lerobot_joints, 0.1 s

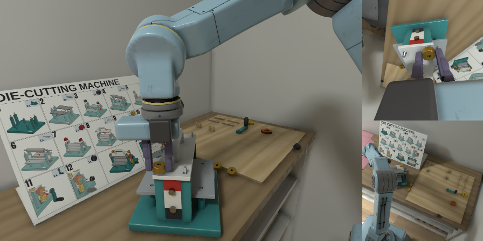R joints 9 30 56 100 -48 76 -96, 470 240 146, -1 0 -100, 76 65 0, 24. Torso joints 453. Base. Camera 226 464 336, 64 -70 -32, -75 -66 -3
{"j1.pos": 9.1, "j2.pos": 29.9, "j3.pos": 56.1, "j4.pos": 100.3, "j5.pos": -48.2, "j6.pos": 76.3, "j7.pos": -96.3, "grip.pos": 33, "t1.pos": 452.9, "forward.pos": 0.0, "left.pos": 0.0, "turn_left.pos": 0.0}

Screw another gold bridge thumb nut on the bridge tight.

{"j1.pos": 5.3, "j2.pos": 27.9, "j3.pos": 50.5, "j4.pos": 100.2, "j5.pos": -44.2, "j6.pos": 74.5, "j7.pos": -72.8, "grip.pos": 25, "t1.pos": 453.0, "forward.pos": 0.0, "left.pos": 0.2, "turn_left.pos": 0.0}
